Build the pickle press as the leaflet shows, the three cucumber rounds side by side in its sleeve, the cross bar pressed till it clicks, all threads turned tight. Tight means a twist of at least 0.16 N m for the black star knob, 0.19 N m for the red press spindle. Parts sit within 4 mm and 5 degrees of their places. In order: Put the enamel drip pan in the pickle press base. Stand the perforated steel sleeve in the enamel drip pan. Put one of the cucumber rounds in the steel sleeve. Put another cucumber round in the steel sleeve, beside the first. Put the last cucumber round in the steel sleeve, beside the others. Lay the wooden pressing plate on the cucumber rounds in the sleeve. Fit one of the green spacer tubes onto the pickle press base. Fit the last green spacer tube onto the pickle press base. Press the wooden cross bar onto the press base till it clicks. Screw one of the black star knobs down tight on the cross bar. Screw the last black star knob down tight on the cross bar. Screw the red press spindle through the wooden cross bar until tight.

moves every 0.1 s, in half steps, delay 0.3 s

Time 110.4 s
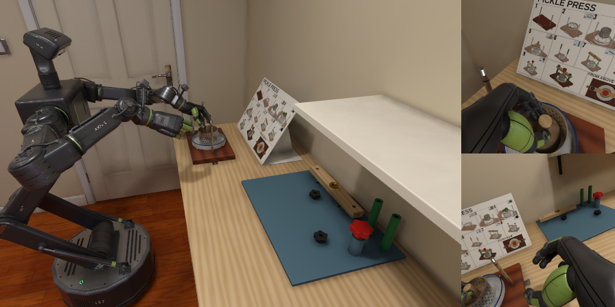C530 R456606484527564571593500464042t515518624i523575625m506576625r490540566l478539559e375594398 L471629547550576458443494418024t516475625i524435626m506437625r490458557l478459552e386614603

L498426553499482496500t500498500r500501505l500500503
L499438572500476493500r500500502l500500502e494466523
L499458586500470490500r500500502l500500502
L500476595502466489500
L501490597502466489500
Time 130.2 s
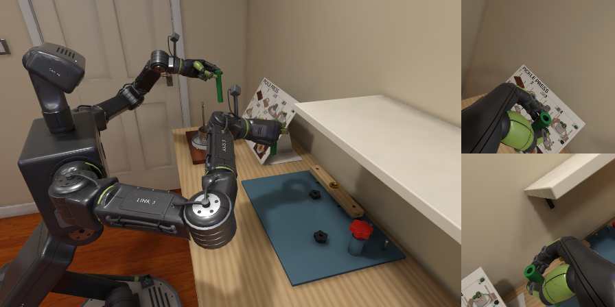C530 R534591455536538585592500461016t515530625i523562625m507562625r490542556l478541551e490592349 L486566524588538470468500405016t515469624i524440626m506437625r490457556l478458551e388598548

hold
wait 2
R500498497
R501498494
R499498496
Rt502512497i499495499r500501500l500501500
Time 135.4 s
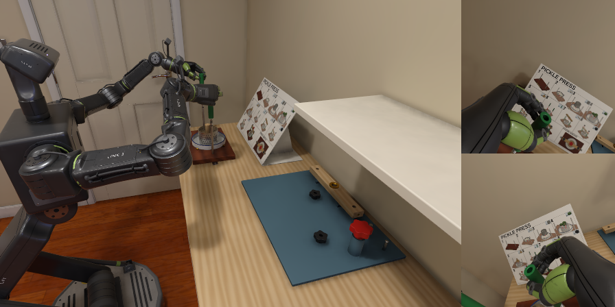C530 R479583516501542591600499499016t516531624i524562625m507562625r490543556l478542551e463585399 L465581573568543441435497424016t515469624i524439626m506437625r490457556l478458551e355604570

R499500498499500498500 L499500498
R499502498 L500508497
R499504498 L500512497
R499512498 L498514497
R498518497 L498514497
R498512497
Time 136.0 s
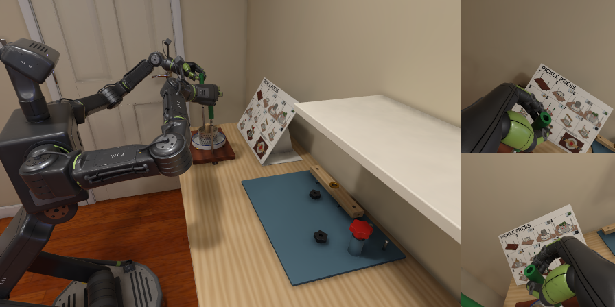C530 R479584516501543590600498499016t516531624i524562625m507562625r490543556l478542551e463585399 L465582573568544441436497424016t515469624i524439626m506437625r490457556l478458551e355605570

hold
L498498497
hold
R499502496 L498500497
R499520496 L499518496
R500544497 L500542497
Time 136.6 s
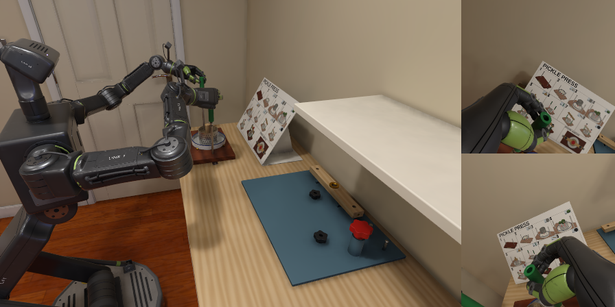C530 R479587516501543590600498499016t516531624i524562625m507562625r490543556l478542551e463587399 L465585573568544441435497424016t515469624i524439626m506437625r490457556l478458551e353606571

R499568498e503538498 L499568498
R500588497e503544493 L498588497
R500594497500500500500 L498594497
R499598496 L498596497
R500588497e497554500 L498584497e481528494
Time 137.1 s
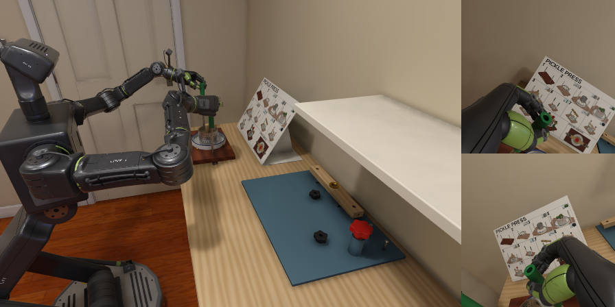C530 R479596516501543590600498500016t516531624i524562625m507562625r490543556l478542551e463593399 L465594573568544441436497424016t515469624i525439626m506437625r490457556l478458551e350610571

R500578497e496544501 L499576496e484522494
R500556497 L500556497
R500536497 L499538498500500500500
R500516497 L498516497
R500504497
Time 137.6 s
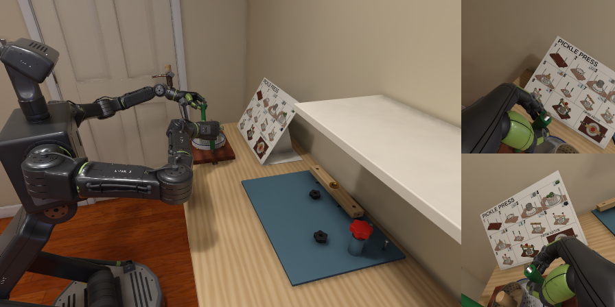C530 R478621516501543590600498500016t516530624i524561625m507562625r490543556l478542551e463607397 L465619573568543441435497424016t515469624i525439626m506437625r490457556l478458551e344619569

L500500497
hold
Rt500509498i499497499m499495498 Lt501491498i499505498
R502500499t500503500i500499500m500498500 L499498496t500497499i500502499m500501499
R502498499t500499500i500501500m500501500 L499496496t500501500i500499500m500499500
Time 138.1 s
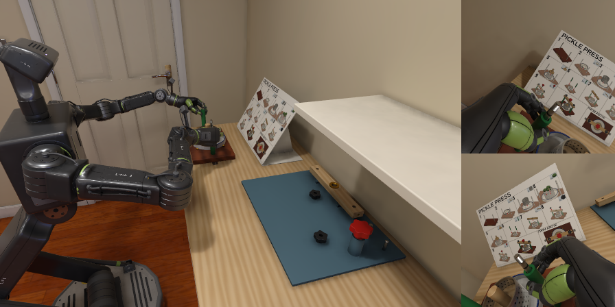C530 R478626516501543590600498500016t516530624i524561625m507562625r490543556l478542551e462611397 L465624573568543441435497424016t515469624i525439626m507437625r490457556l478458551e343621569

Rt500497500i500504500m500504500 Lt500503500i500497500m500497500
R498496494t500496499i500506500m500506500 L497494500t500505500i500495500m500495500
R497486475t499492499i500509500m500510500r500498503l501498503 L487488509t500510499i499488499m500489500r500500503l500502504
R501478453499500498500m500507500r500497504l500499503 L474476518t500507500i499490500m500494501r500501503l500501503
R515482431497498500500t499497500r500499505l500499504e500478434 L468454520t500504500i499494500m500497500r500502507l501502506
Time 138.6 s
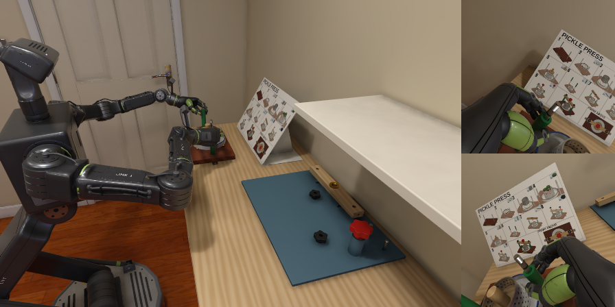C530 R479626516501543590600499500022t516527625i524564625m507564625r490543556l478542551e462611397 L465624573568543441435497424021t515472625i525437626m507435625r490457556l478458551e343621569

R531492415496496501500r500499503e495474413 L469434512r500501503l501501502
R547502406494496499500r500500502l501498504e488478406 L464432486505496504500i500501500l500500502
R554508406493494500500r500500502e481482411 L453440457510490510500r500500502l500500502
R557510407493494500500r500500502l501499503e478476416 L442458438512488514500
R557510404492494499500r500500502 L435474431513486515500
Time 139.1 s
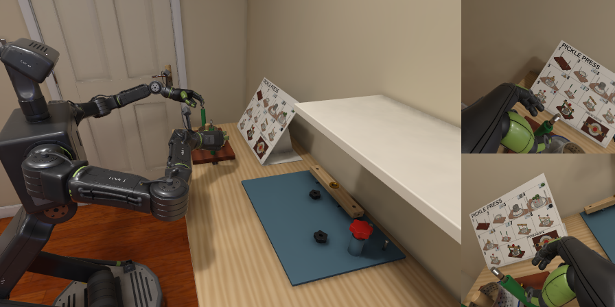C530 R484624499500546589600498501036t515521624i524571625m507572625r490541561l478541556e462607383 L458614577568544441436497423037t515479624i524427626m507428625r490459561l479460556e339617570

R556510405492494499500r500500502 L435484431513486515500r500500502l500500502
R555510408493494500500r500500502 L438486436512488514500
R558512408493494500500r500500502e475462449 L451490447511490512500r500500502e484490499
R556512409493494500500 L466492462507494510500l501501501e493486500
R550508418493494500500 L483496480r500501501
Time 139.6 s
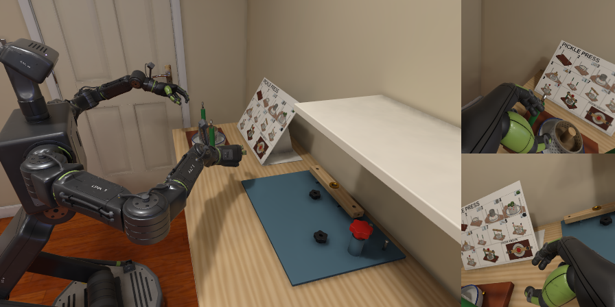C530 R499628474495552585600498507035t515521624i524571625m507572625r490540564l479539559e456601360 L441606561568559456447499415037t515479624i524428626m507428625r490459564l478460558e326607571

R545508427493496500500e485480479 L494496495501500502500
R541508430492496499500e485508479 L497500500500500500500
R543510426492496499500e487532478
R546510419493494500500e486536480
R548508415494492499500
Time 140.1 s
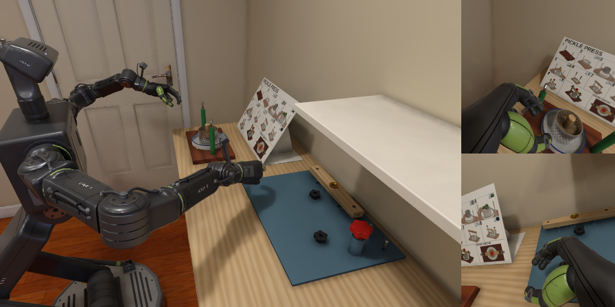C530 R514631451491558581599499512035t515521624i524571625m507572625r490540566l479539559e449592349 L435605555567564462451500413037t515479624i524428626m507428625r490460566l479461560e322603571

R548510415493494497500 L499498498
R538508432494496499500
R527504452496496501500
R513500476
R503498493
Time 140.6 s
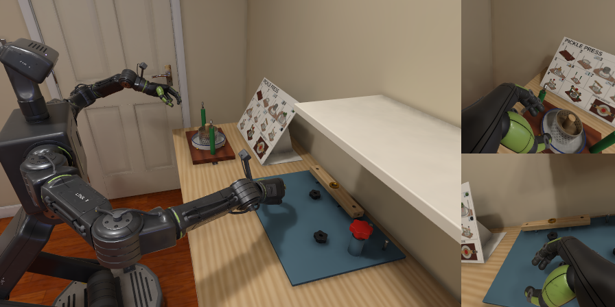C530 R528635429487563577599500517035t515521624i524571625m507572625r490540566l479539559e447600345 L435605554567564462451500413037t515479624i524428626m507428625r490460566l479461560e322604571

R497498500499500498500
hold
hold
hold
R500498503 L498498501
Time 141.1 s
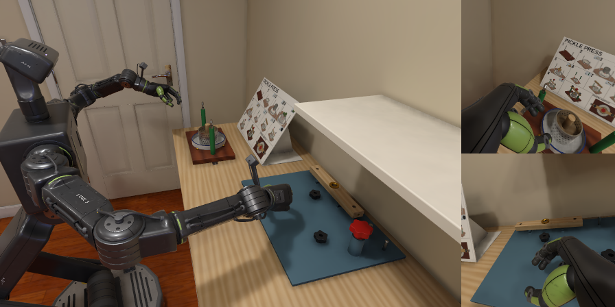C530 R530635424486564575598500518035t515521624i524571625m507572625r490540566l479539559e447601346 L435605554567564462451500413037t515479624i524428626m507428625r490460566l479461560e322604571

R498500504
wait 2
L497498500
hold
B501498504
B503493515
R500498500 B507486531
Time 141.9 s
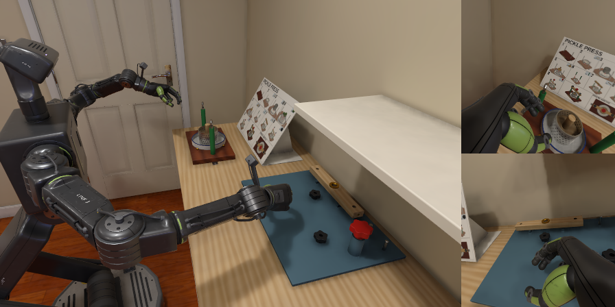C530 R530636425486564575598500518035t515521624i524571625m507572625r490540566l479539559e447601346 L435605555567564462451500413037t515479624i524428626m507428625r490460566l479461560e322604571

B511478546
B514473557
B516469565
B517468568
B517468567
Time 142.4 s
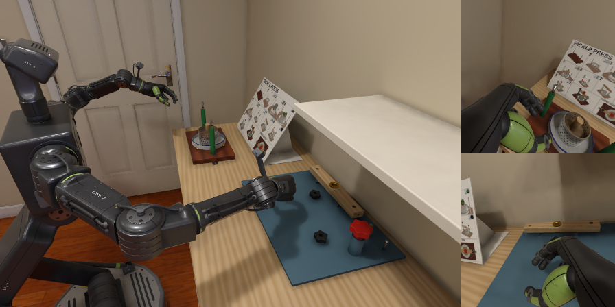C530 R535635437480564574596500526035t515521624i524571625m507572625r490540566l479539559e460601351 L429605558570564468458500409037t515479624i524428626m507428625r490460566l479461560e316604564

B516471563
B514475554
B511480543
B506487527
B502495512
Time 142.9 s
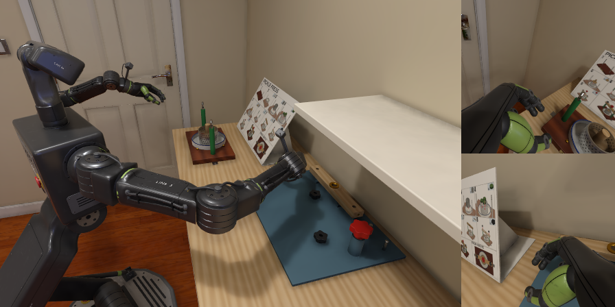C530 R548636472462564567587500550035t515521624i524571625m507572625r490540566l479539559e495601370 L415605563575564486482500402037t515479624i524428626m507428625r490460566l479461560e302604541

hold
hold
L498500501
hold
hold
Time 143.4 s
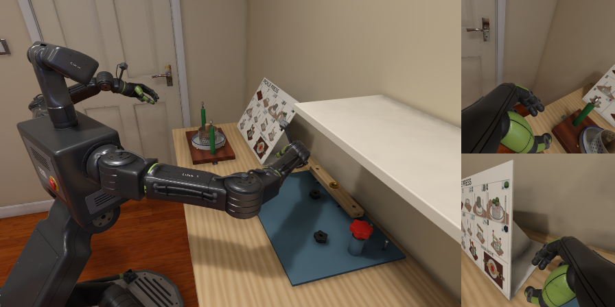C530 R549636486456564563582500558035t515521624i524571625m507572625r490540566l479539559e506601379 L408605564576564493491500400037t515479624i524428626m507428625r490460566l479461560e298603532

hold
hold
hold
hold
R516498484496504498500t500495500i500506500m500506500
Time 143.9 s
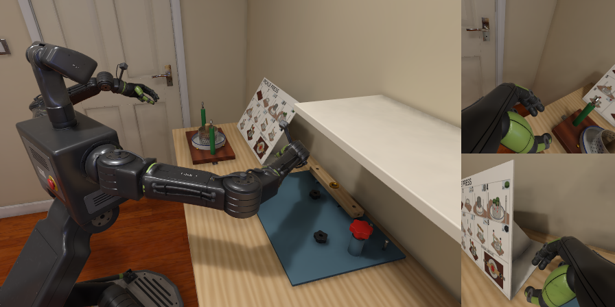C530 R549636486456564563582500557035t515521624i524571625m507572625r490540566l479539559e506601379 L409605564576564493491500400037t515479624i524428626m507428625r490460566l479461560e299604532

R535500466489508495500t500494500i500507500
R554500448485514493500
R567500439482518491500
R574498434479518490500
R575498433479518490500
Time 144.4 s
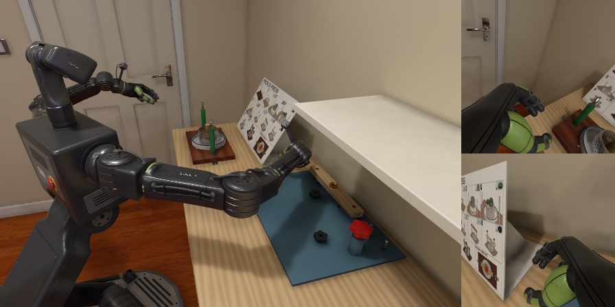C530 R553636482459567562584501555043t515518624i524576625m507576625r490540566l479539559e506600379 L408605564576564493491500400037t515479624i524428626m507428625r490460566l479461560e299604532

R574500431479520490500e501482509 Le500498500
R574504431478520489500
R572510435478518489500
R566520441480516492500
R553522453485514493500
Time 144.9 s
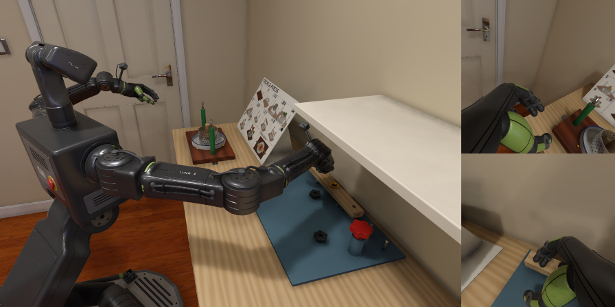C530 R574637464475581553592502539048t515516624i524578625m507578625r490540566l479539559e506597378 L408605564576564493491500400037t515479624i524428626m507428625r490460566l479461560e299603532

R536518468488510494500
R517508483
hold
hold
hold
